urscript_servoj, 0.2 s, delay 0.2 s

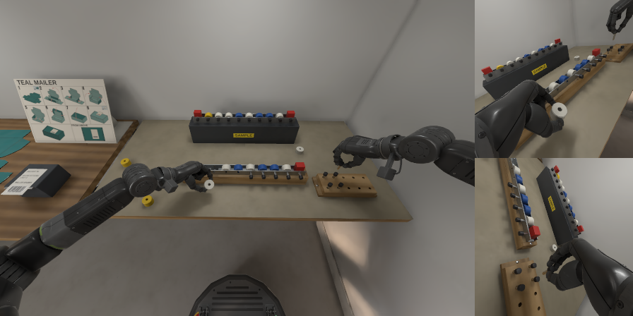R joints 90 81 -96 108 85 -40 -16, 477 -366 145, 21 -13 -97, 75 66 7, 6, tips 15 35 124, 23 57 125, 6 56 125, -9 41 57, -21 41 52. L joints 31 51 -44 115 61 -41 23, 439 108 77, 1 -47 -88, -86 45 -25, 17, tips 15 -24 124, 15 -67 125, 7 -44 64, -10 -41 57, -21 -40 52. Torso joints 295. Base. Head 0 45. Camera 91 -1 586, 68 0 -73, 0 -100 0
servoj([1.5743, 1.4067, -1.6704, 1.8931, 1.4773, -0.7002, -0.2875]) # right
rq_move(239) # right
set_thumb([0.015, 0.035, 0.124]) # right
set_index([0.023, 0.057, 0.125]) # right
set_middle([0.006, 0.056, 0.125]) # right
set_ring([-0.009, 0.041, 0.057]) # right
set_little([-0.021, 0.041, 0.052]) # right
servoj([0.5365, 0.8902, -0.7645, 2.0158, 1.0629, -0.7104, 0.4030]) # left
rq_move(210) # left
set_thumb([0.015, -0.024, 0.124]) # left
set_index([0.015, -0.067, 0.125]) # left
set_middle([0.007, -0.044, 0.064]) # left
set_ring([-0.010, -0.041, 0.057]) # left
set_little([-0.021, -0.040, 0.052]) # left
set_torso([0.295])
set_base([0.000, 0.000, 0.0000])
set_head([-0.0013, 0.7833])

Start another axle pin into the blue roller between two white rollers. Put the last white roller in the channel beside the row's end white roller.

servoj([1.5651, 1.3352, -1.7736, 2.2687, 0.6984, -0.6909, 0.1258]) # right
rq_move(255) # right
set_thumb([0.017, 0.051, 0.118]) # right
set_index([0.022, 0.048, 0.122]) # right
set_middle([0.006, 0.049, 0.122]) # right
set_ring([-0.010, 0.043, 0.056]) # right
set_little([-0.021, 0.042, 0.051]) # right
servoj([0.7877, 0.8425, -0.8895, 1.9459, 1.1876, -0.8219, -0.1012]) # left
rq_move(249) # left
set_thumb([0.017, -0.043, 0.119]) # left
set_index([0.018, -0.049, 0.120]) # left
set_middle([0.007, -0.044, 0.063]) # left
set_ring([-0.010, -0.043, 0.056]) # left
set_little([-0.021, -0.041, 0.051]) # left
set_torso([0.294])
set_base([0.000, 0.000, -0.0001])
